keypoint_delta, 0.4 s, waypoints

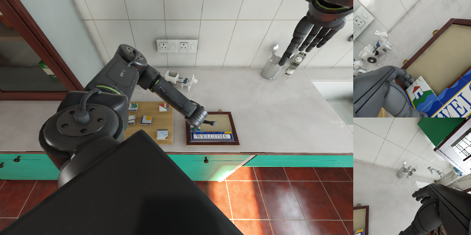R 278 192 324, 0 100 0, 72 0 69, 81, tips 13 -10 103, 18 89 104, 3 90 105, -11 90 102, -24 88 86. L 89 626 379, -1 99 -15, -4 -15 -99, 61, tips 12 -3 105, 20 -76 105, 5 -76 105, -8 -34 55, -18 -33 50. Base. Head 46 55. Camera 659, 0 82 57, 100 0 0

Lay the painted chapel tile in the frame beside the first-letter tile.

R500500500500500500500500500 L500491508499500505499499496t500500500i500500500m500500500r500499500l500500500
